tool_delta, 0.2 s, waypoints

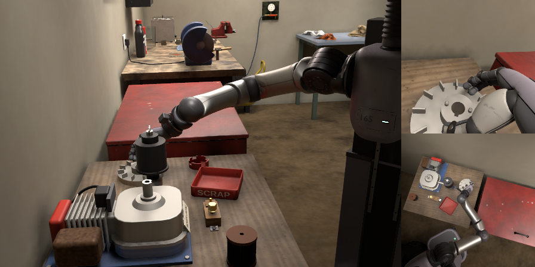R -178 456 1011, -37 83 -41, -75 0 67, 56, tips 13 5 105, 20 74 106, 5 74 105, -8 34 56. Base. Camera 502, -1 35 94, 100 3 0

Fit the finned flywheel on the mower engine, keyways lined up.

R491500512500500500501t500500500i500500500m500499500r500500500 B500500500
